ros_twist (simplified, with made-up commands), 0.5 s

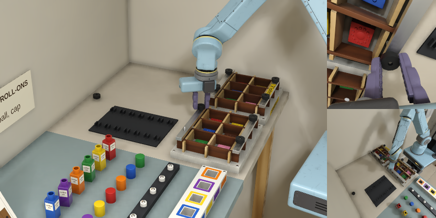R 513 58 80, 0 0 -100, 75 67 0, 23. Camera -123 1366 855, 45 -75 -48, -86 -52 1

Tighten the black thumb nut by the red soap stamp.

twist: {linear: {x: -0.003, y: 0.024, z: -0.002}, angular: {x: 0.01, y: 0.00, z: -2.16}}
gripper: {position: 0.000}
